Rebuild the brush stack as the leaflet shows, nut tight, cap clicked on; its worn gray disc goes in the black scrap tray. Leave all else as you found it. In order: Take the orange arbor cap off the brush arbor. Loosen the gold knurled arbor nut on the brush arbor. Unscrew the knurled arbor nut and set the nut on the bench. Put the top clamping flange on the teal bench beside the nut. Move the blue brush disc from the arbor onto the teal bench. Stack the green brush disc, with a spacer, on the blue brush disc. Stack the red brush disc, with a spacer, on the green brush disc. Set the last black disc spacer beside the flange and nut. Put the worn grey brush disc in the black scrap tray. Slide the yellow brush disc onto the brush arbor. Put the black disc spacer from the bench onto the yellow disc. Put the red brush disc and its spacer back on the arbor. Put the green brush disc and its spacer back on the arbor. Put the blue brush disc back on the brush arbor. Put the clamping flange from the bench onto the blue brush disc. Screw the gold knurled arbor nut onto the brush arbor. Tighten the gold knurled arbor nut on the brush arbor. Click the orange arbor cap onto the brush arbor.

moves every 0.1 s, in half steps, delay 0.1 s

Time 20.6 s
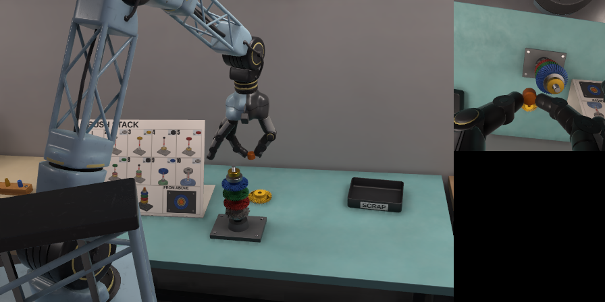C528 R506677583500600502401500514015t500480675i530605671m500518678r470605671e452541505

R604552479500484498500
R594568480500484498500
R586580481500484498500
R574590483500484498500
R561600487500484498500t500511496m500480492
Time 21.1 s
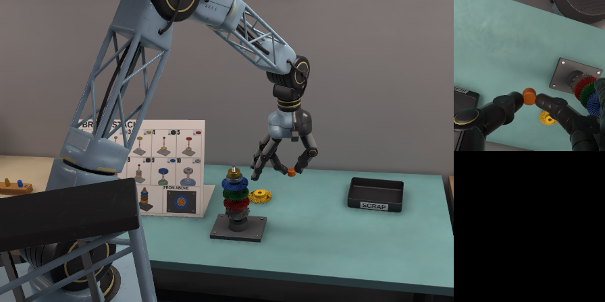C528 R532691578500600501400500499015t500480675i530599675m500518678r470599675e469551510

R547608489502484498500t500503499m500495498
R535612493502484498500t500501500m500499500
R523614495502484498500t500501500m500499500e551564533
R514616498500484498500e546564536
R506608499e537560533
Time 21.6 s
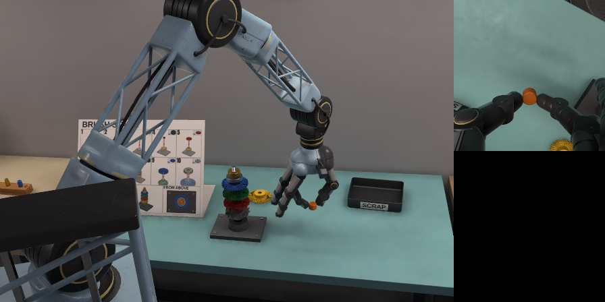C528 R544718575500600501401500485018t500479676i530599675m500520679r470599675e486567517

R500590500502494498500t500499499m500500499e530552528
R498558500t500495499i500502499m500504499r500502499e517534518
R496530501t500492500i500513492m500506499r500513492
R498510500i500515491m500506499r500515491
Rt500497501i500514491m500503500r500514491
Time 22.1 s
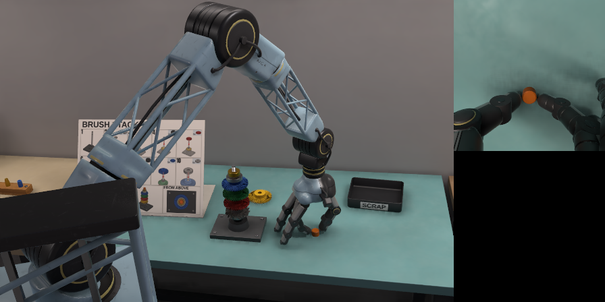C528 R545738575501600501402501480025t500475675i530602673m500523678r470602673e493578523

Ri500511492r500511492
hold
Rt500499500i500506495m500501500r500506495
R500480500500502500500t500495500i500505495m500504500r500505495
R500454500500506500500t500493500i500505495m500506500r500505495
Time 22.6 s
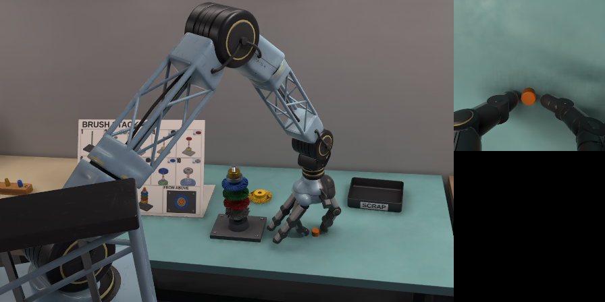C528 R545738575501600501402502480032t500472676i530620661m500527678r470620661e493578523

R496420501500516500500i500504496r500504496
R492396501500528502500i500503497r500503497
R484384504500534502500
R476382504500538502500m500501500
R465386507498538500500i500503497r500503497e427436484
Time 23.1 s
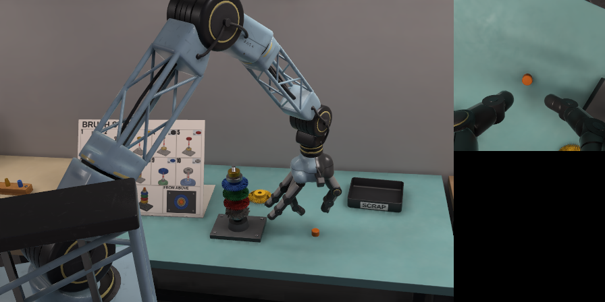C528 R543718575501600502400501497044t500465676i530619662m500532678r470619662e484566517

R455390509498538502500i500503497r500503497e421440487
R441398513498538502500i500503497r500503497e421444485
R431406514500540502500i500504497r500504497
R420416518500538500500
R408426520498538502500
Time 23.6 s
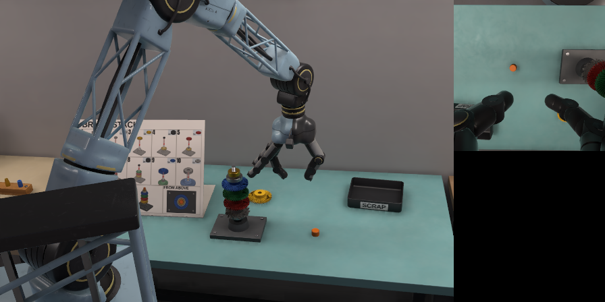C528 R531691578501600502405501531045t500465676i530617664m500533678r470617664e465551512

R398440523498538502500i500505496r500505496
R394456524498538502500i500505496r500505496
R388476523498538502500i500504496r500504496
R388492523498536502500
R406514520500532502500i500503497r500503497
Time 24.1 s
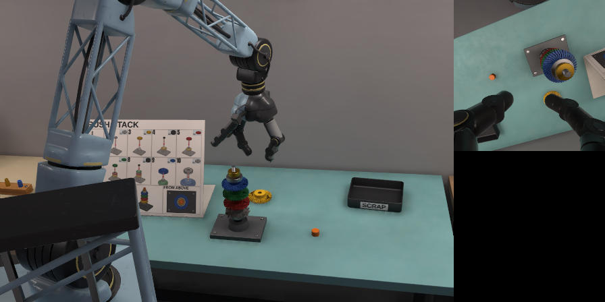C528 R508678583501600501419500558045t500465676i530623659m500533678r470623659e446541508

R436532516500524500500i500503497r500503497
R467558507500516502500
R488580504500508502500
R500568500500530502500
R502534502500566500500i500503497r500503497
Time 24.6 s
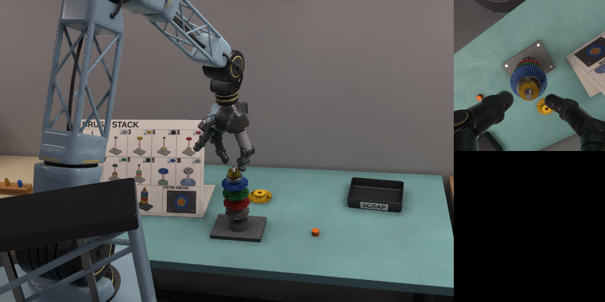C528 R490686586501600501434500575045t500465676i530621660m500533678r470621660e441543513

R498504500502592500500
R498498500502600500500
R500500500500602502500i500503497r500503497e463506522
R500500500500602502500
R498500500500600502500i500503497r500503497
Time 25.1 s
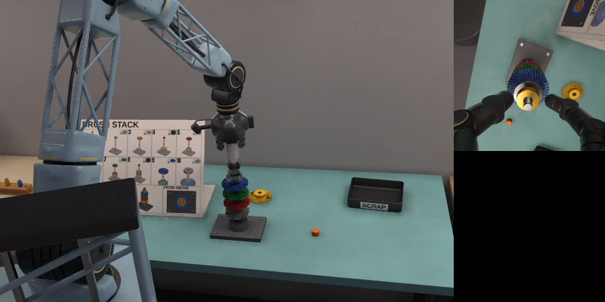C528 R491692587501600501503499600045t500465676i530620662m500533678r470619662e435545520

R500500498500600500500i500503497r500503497
R500500500500600500500i500506494r500503497
R498500500500600500500r500503497
R500500500500600502500r500504497
R500500500500600502500e459516526
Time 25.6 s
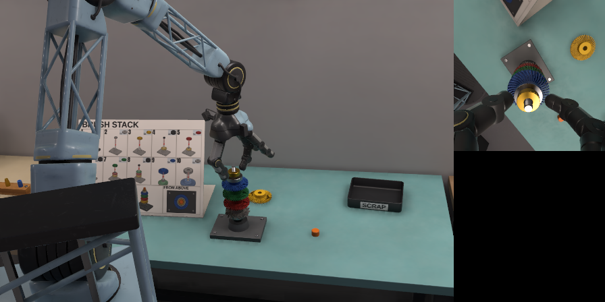C528 R490692586501600500580499560045t500465676i530618662m500533678r470616664e427548525

R500500500500600500500
R498500500500600500500r500505496
R500500500500600500500r500505496
R502500500500602502500r500504496
R498502502502600500500
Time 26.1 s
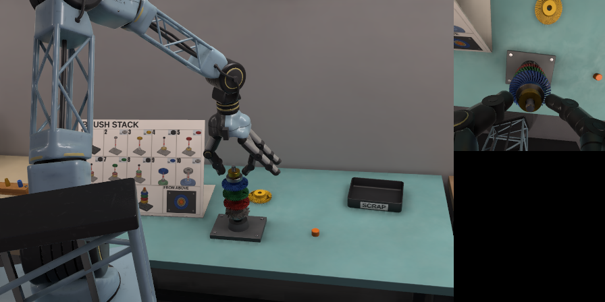C528 R490692586500600501599500483045t500465676i530619662m500533678r470621660e417552532

R498500500500600500500i500503497r500503497
R500500500500600500500r500503497e454532533
R502500500500600502500i500503497
R500502500500600502500i500503497
R500500500500602502500
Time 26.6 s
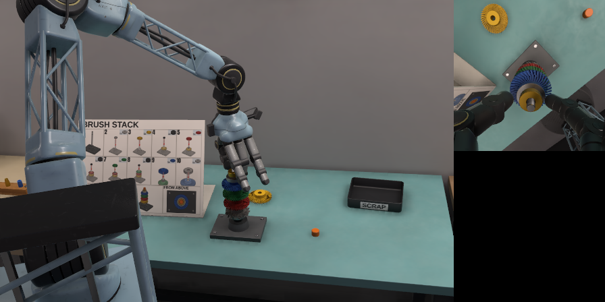C528 R491693586500600501540501408045t500465676i530617664m500533678r470621660e406559539

R500502500500600500500t500501500i500508493m500499500
R500502500500600500500t500505500i500509492m500496500e454544533
R498500500500598500500t500506500m500495500
R500500500500596502500m500495500
R500500500500596502500t500506500m500495500
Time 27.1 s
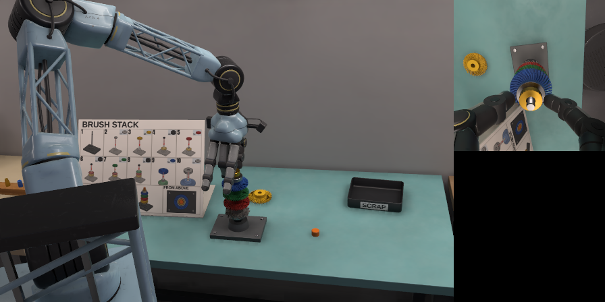C528 R491693586500600501453501412039t500468676i530620661m500530678r470621661e395569547

R500502500500592502500t500505500m500495500e468546529
R500502500500562500500t500505500m500500501
Rt500504499m500494498
R502500498t500517494i500502498m500475490r500501499
R500500498t500528487i500498501m500458479r500497502
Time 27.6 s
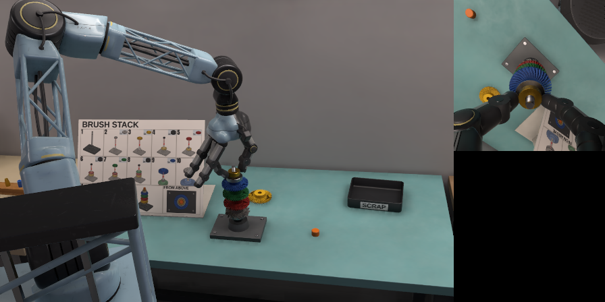C528 R491693586501600501411501455030t500473676i530620661m500526678r470621661e389577552

Rt500533484i500495504m500452473r500494505
R500498498500500500500t500530486i500494505m500456476r500493505
Rt500533484i500496503m500452473r500495503
Ri500497502r500496503
R500498498500482498500i500497502r500493504
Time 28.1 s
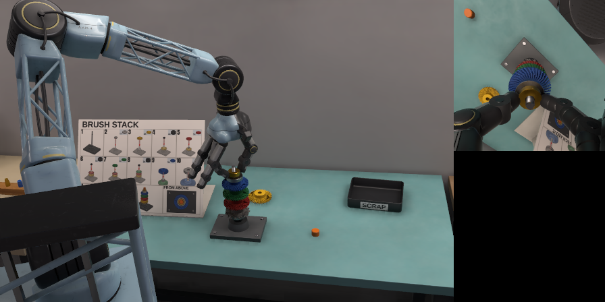C528 R491693586500600500411500455026t500475675i530611668m500525678r470611668e389577553

R500500498500446498500
R501500496502416498500i500498501r500497502
R501498496502402498500t500532485i500498501r500496502
R503498495501400496500i500497501e530456469
R504498497501398496500i500496502r500497501
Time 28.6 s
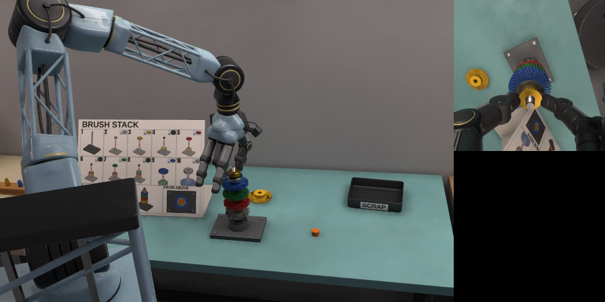C528 R490693586499600500442500419026t500475675i530607671m500525678r470605672e395571548

R504498497502398498500i500495503r500497501
R506498499502396498500i500494503r500496502
R506498501504396497500r500495502
R506498501504396497500
R506498501502396500500i500497501m500451472r500497501
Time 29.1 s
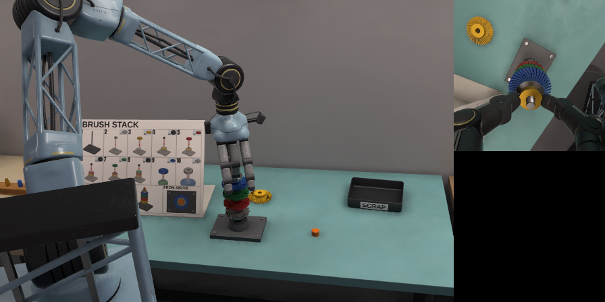C528 R490693586500600499527499404026t500476675i530599674m500525678r470598675e404561541

R507498503502396500500i500496501e544470469
R507498505504396499500
R507498505504396499500
R507498507502396500500
R505498507502396500500
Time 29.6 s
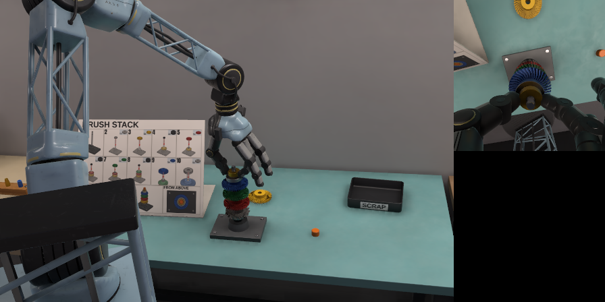C528 R490693585501600499592499462026t500476675i530595676m500525678r470595676e414553533

R505498507502396502500
R503498510500396502500
R503498510500396500500
R501498510502396500500
R499498510500396502500
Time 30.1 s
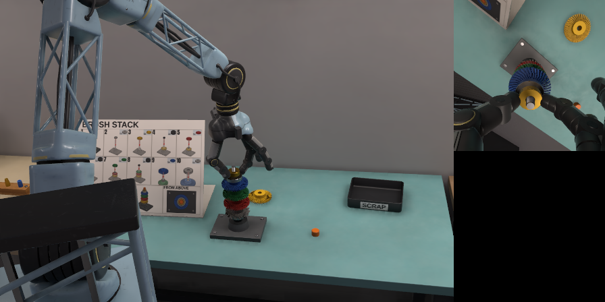C528 R491693585501600500587499549026t500476675i530595676m500525678r470595676e425548526

R499498508500396502500
R497498508500396500500e532492481
R497498509500396500500
R495498507498396500500
R495498507498396500500
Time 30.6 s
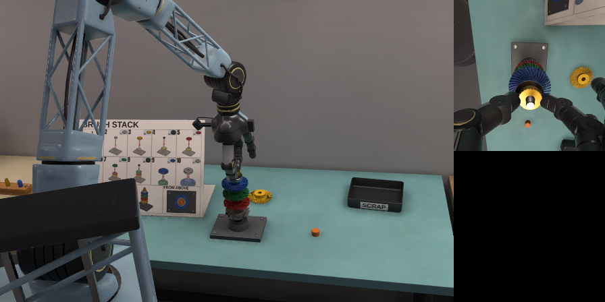C528 R491693586501600501516499599026t500476675i530595676m500525678r470595676e434545520

R495498505498396500500
R494498503498396500500
R494498503498394498500
R494498501498394498500
R494498499498396498500
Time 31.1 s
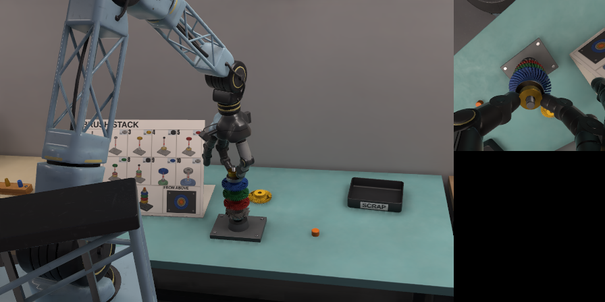C528 R491692587501600502432499573026t500476675i530595676m500525678r470595676e443544515

R494498499498396498500
R496498499498396498500
R495498497498396498500
R497498496500396498500
R499498496499396496500
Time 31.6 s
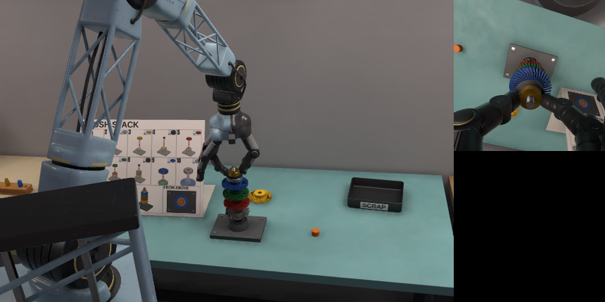C528 R491692587500600501400500492026t500476675i530595676m500525678r470595676e451544511

R499498496499396496500e522500485
R501498496499398496500t500527488m500457478
R501498496502428498500t500512496m500481493
R503498495502464498500t500499500m500500501
Rm500501500e509498491
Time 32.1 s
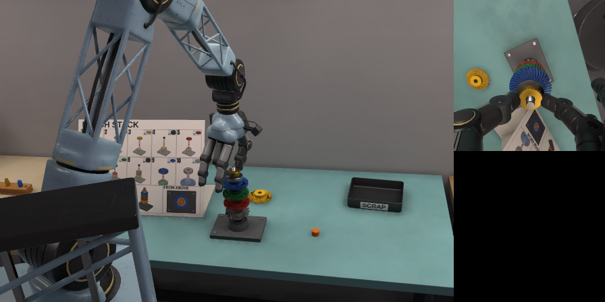C528 R490692587499600501439500421026t500475675i530595676m500525678r470595676e458545507

Rm500501500
Rt500500499m500501499
Rt500498499i500502499m500501499r500502499
Rt500494500i500509496m500505500r500508496
Rt500491500i500515492m500507500r500516491
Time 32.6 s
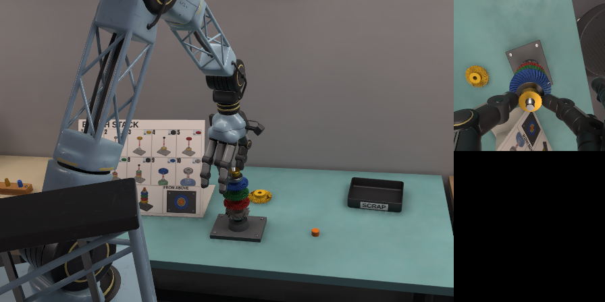C528 R491692586500600501442501418032t500472675i530595676m500528678r470595676e460545506

Rt500493501i500517490m500505500r500517490
Rt500496501i500516490m500502500r500516490
R500500500500510500500t500499500i500512492r500512491
R500500500500526500500i500510492m500499500r500510492
R498502500500536500500i500507494r500507494
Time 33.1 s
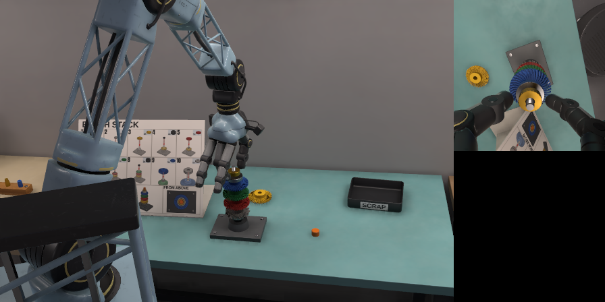C528 R491692586500600501440501420046t500465676i530618663m500534678r470617663e459545506

R498502498500538500500
R498502498500536500500
R500500498500538500500r500501499
R498500500500558502500
R500500500500582500500
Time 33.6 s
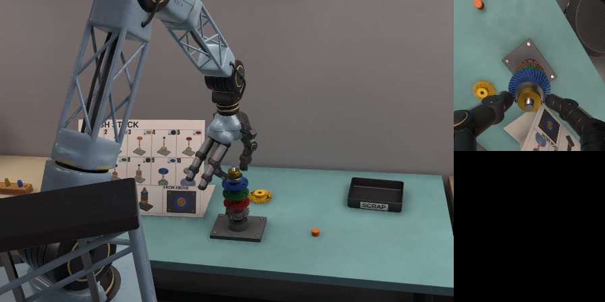C528 R490692586500600501418501443045t500465675i530624657m500533678r470624657e456544508

R500500500500598500500
R500498500500600500500
R500498498500602502500
R500500500500602502500
R500500500500602500500
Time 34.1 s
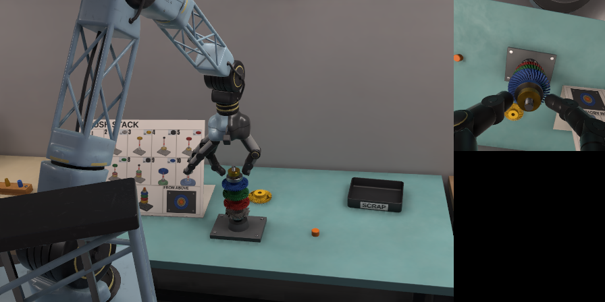C528 R490692586500600501402500522045t500465675i530624657m500533678r470624657e449544511

R500500500500600500500
R500498500500600500500
R500500498500600500500e463504522
R500500500500602500500
R498500500500602500500
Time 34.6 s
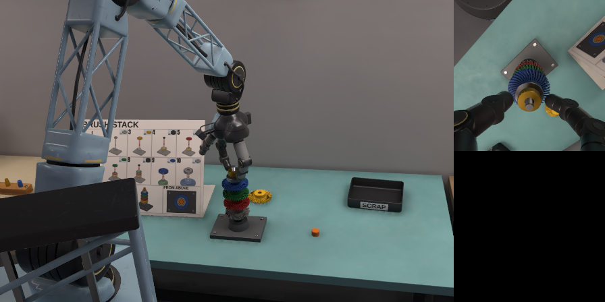C528 R491692586501600501457500590045t500465675i530624657m500533678r470624657e441544516

R500498500500600500500
R500500500500600502500
R500500500500602502500
R500500500500602500500
R498498500500600500500
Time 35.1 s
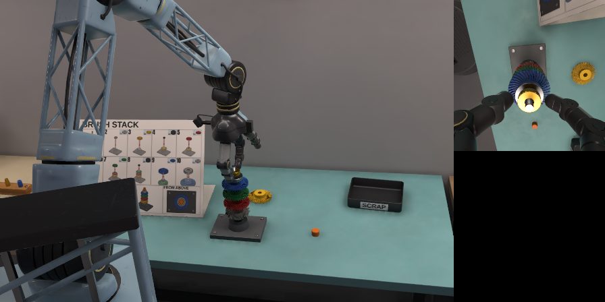C528 R491692586500600500544500590045t500465675i530624657m500533678r470624657e433546521

R498498502500600500500e459512524
R500500500500600500500
R500502500500602500500
R500500500500602500500
R500500500500600500500
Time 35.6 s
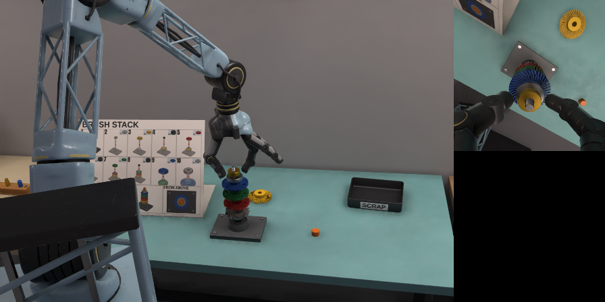C528 R490692586500600500598500520045t500465675i530624657m500533678r470624657e423549527

R500500500500600500500
R500500500500600500500
R500500500500602500500e454526531
R500500500500602500500
R500500500500600500500
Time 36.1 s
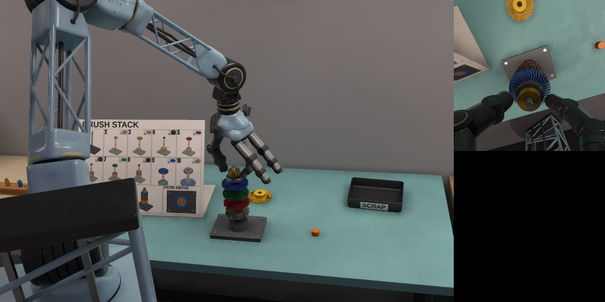C528 R491692586500600500576500436045t500465675i530624657m500533678r470624657e413554534

R500500500500600500500
R500500500500602500500
R498500500500602500500e454538533
R500500500500600500500t500501500m500498500
R502500500500598500500t500504500m500495500
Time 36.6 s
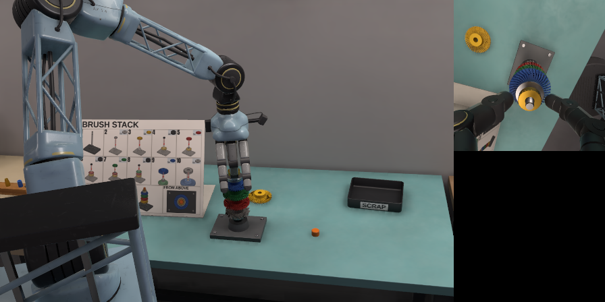C528 R490692586500600500496500400045t500465675i530624657m500533678r470624657e402562542

R500502500500598500500
R500500500500596500500t500504500m500495500e460544532
R500500500500596500500t500504500m500495500
R500500500500578502500t500504500m500495500
R500502500500544502500t500504500m500495500
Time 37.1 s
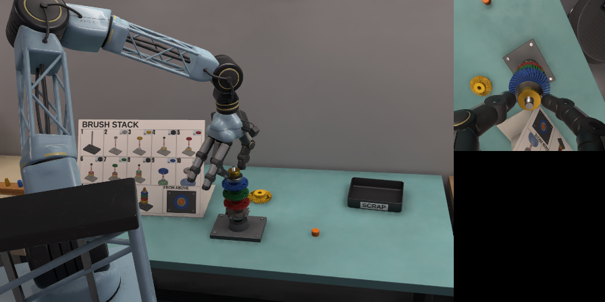C528 R491692586501600500421501439034t500469675i530624657m500527678r470624657e392573550

Rt500504500m500499500
R500500500t500504501
Rt500501500m500494499r500500501
R500500500500494500500t500506498i500495504m500486496r500496504
R500500500500464498500t500511496i500493506m500478492r500493506
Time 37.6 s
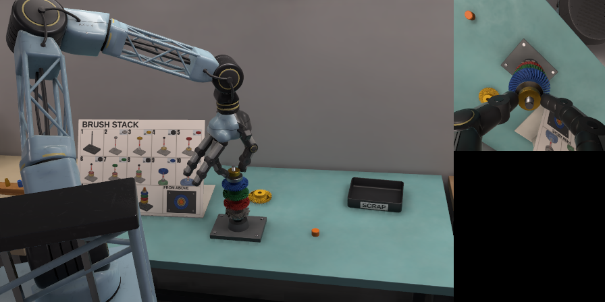C528 R491692586500600500411500455029t500473676i530624657m500525678r470625657e390575551

R500500500500430498500t500513495i500492506m500477491r500493506e519472481
R502500500500408500500t500514495i500492506m500477491r500492506
R502500500500402500500i500492506r500492506
R502498500500402500500i500492505r500492506
R502498500500400500500i500492505r500492505
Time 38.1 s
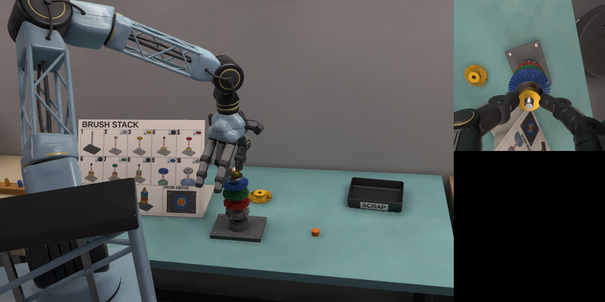C528 R491692586500600500450500413026t500474675i530614666m500523678r470614665e396568546

R502498502500400500500i500492505r500492505e538464470
R502498502502398500500i500492505r500492505
R500500502502398498500i500492505r500492505
R500498502500398498500i500492504r500494503
R500498502500400500500
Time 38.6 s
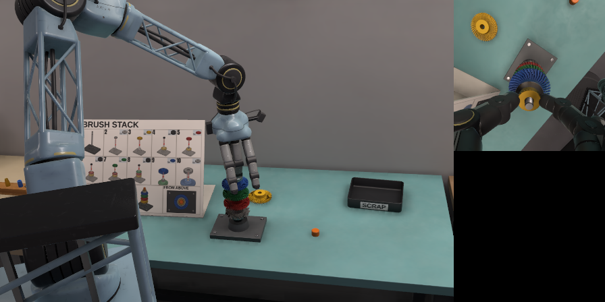C528 R491692586500600500537500407026t500474675i530601673m500523678r470602673e407558538

R502498502500400500500
R500498502500398500500i500498501r500497501
R500498502500398500500
R500498502500398500500r500497501
R500498502500398500500
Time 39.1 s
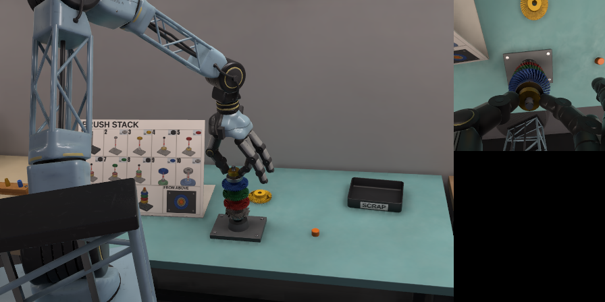C528 R491692586500600499596499471026t500474675i530595676m500523678r470597676e418551531

R500498502500400500500e535484477
R500500502500400500500
R500500502500398500500
R500498502500398500500
R498498502500398500500
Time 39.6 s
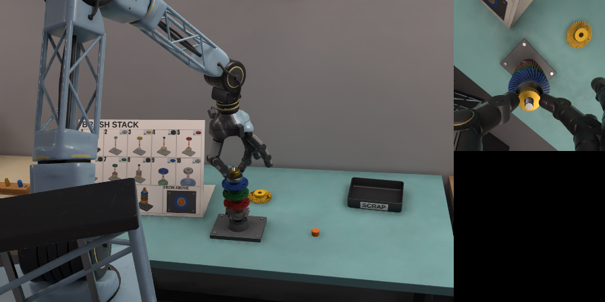C528 R491692586501600500582499558026t500474675i530595676m500523678r470595676e427547525

R498500500500400500500
R498500500500400500500
R498500500500398500500
R500498500500398500500
R500498500500398500500
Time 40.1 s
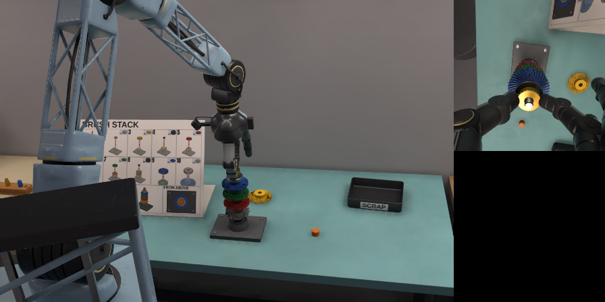C528 R491692586501600500505499600026t500474675i530595676m500523678r470595676e436545519

R500500500498400500500
R500500500498400500500e526498486
R500500500500400500500
R500498498500398500500
R500498498500398500500
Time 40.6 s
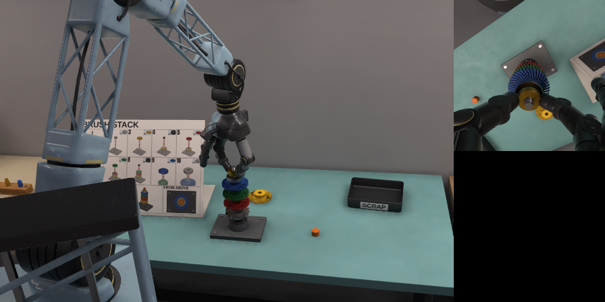C528 R490692586501600501425500566026t500474675i530595676m500523678r470595676e444544514

R500500500500398500500
R500500498500398500500
R502500498500398498500
R502500500500400498500
R502498500500400500500
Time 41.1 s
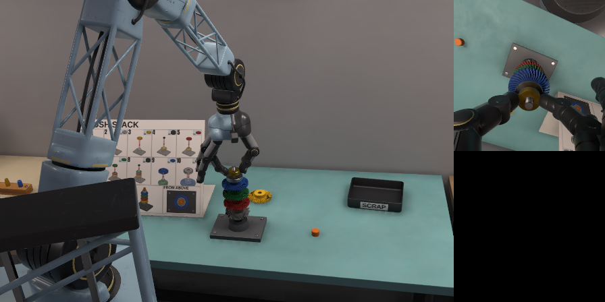C528 R490692586500600501402501481026t500474675i530595676m500523678r470595676e452544509

R502500500500400500500
R502500500500412500500t500508498m500486496
R502500500500448500500t500501500m500497500
R502500500500480500500t500499500m500501500
hold
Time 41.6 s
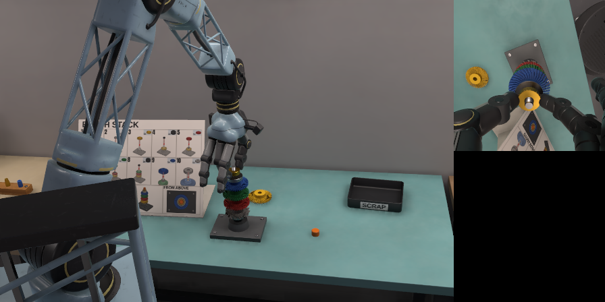C528 R490691586500600501442501419027t500473675i530595676m500524678r470595676e459545505

R500500500t500499500m500500499
Rt500499500
Rt500495500m500503500
Rt500492500i500513493m500508500r500513493
Ri500519489m500508500r500517491
Rt500496500i500519488m500505500r500517490
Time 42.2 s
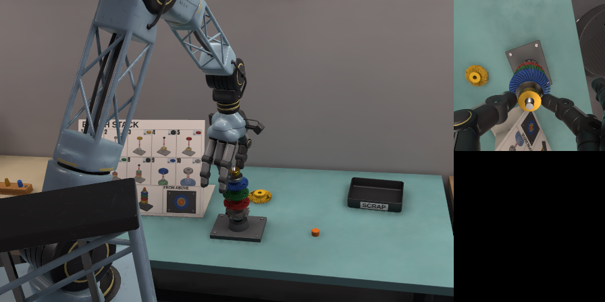C528 R490691586500600501443501418036t500469676i530597675m500528678r470597675e460545505

R500500500500502500500i500516489r500515489
R500500500500532500500i500512491r500513490
R500502500500572500500i500508494
R498500500500596500500i500504496r500506496
R498500500500602500500i500502498r500503498
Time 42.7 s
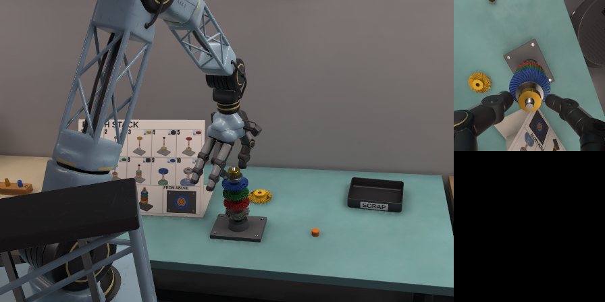C528 R491692586500600501425501433045t500465676i530623659m500533678r470622659e458544507

R500498498500602500500
R500500500500602500500
R500500500500602500500
R500500500500600500500
R500500500500600500500
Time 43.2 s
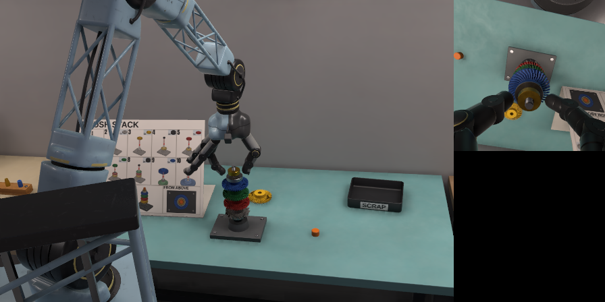C528 R490692586500600501402500518045t500465676i530621660m500533678r470625657e450544511

R500500500500602500500
R500500500500602500500
R500500500500600500500
R500498500500600500500
R500500500500602500500
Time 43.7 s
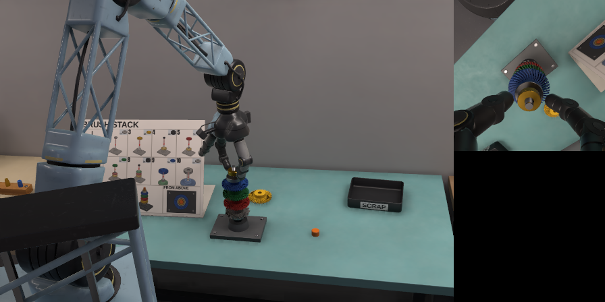C528 R491692586500600500453500588045t500465676i530621660m500533678r470625657e442544515

R500500500500602500500
R498500500500600500500
R498498500500600500500
R500500500500602500500
R500500500500602500500
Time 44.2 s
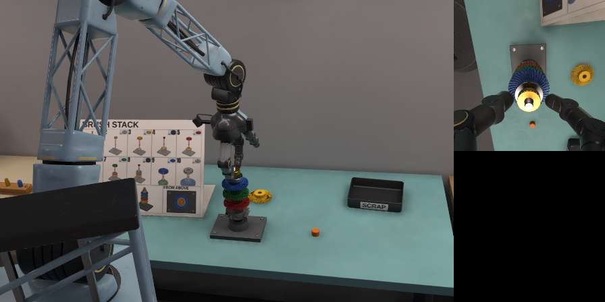C528 R490692586500600500541500591045t500465676i530621660m500533678r470625657e434545520

R500500500502602500500e461510524
R500498500502600500500
R500500498500600500500
R500502500500600500500
R500500500500602500500
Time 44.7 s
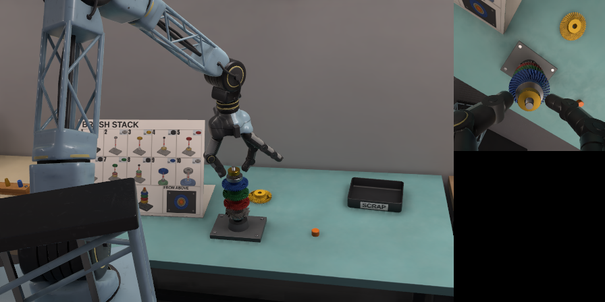C528 R491692586500600500597500524045t500465676i530621660m500533678r470625657e425548526

R498500500500602500500
R500500500500600500500
R500500500500600500500
R500500500500600500500e456526531
R500500500500602500500
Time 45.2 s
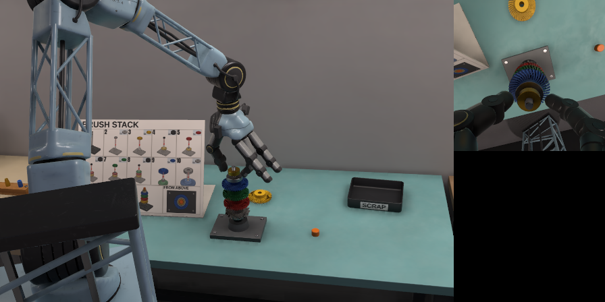C528 R491692586500600500579500439045t500465676i530621660m500533678r470625657e415552532

R500502500500602500500
R500500500500600500500
R500500500502600500500
R500500500500600500500t500501500m500498500e454538533
R500502500500600500500t500504500m500495500
